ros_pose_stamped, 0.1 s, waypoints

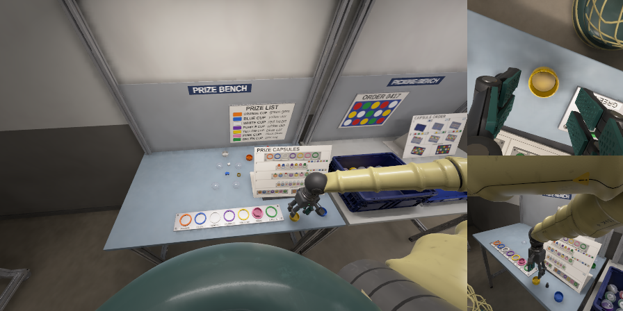R 415 -387 90, 0 1 -100, 0 100 1, 66. Base. Camera 129 -14 826, 69 -12 -71, -17 -99 0
pose: {position: {x: 0.4147, y: -0.3870, z: 0.0897}, orientation: {x: 0.001, y: -1.000, z: -0.003, w: 0.002}}
gripper: {position: 0.0663}
base: {forward: 0.0000, left: 0.0000, turn_left: 0.000}

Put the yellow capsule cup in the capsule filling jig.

pose: {position: {x: 0.4147, y: -0.3870, z: 0.0397}, orientation: {x: 0.000, y: -1.000, z: 0.000, w: 0.000}}
base: {forward: 0.0000, left: 0.0000, turn_left: 0.001}
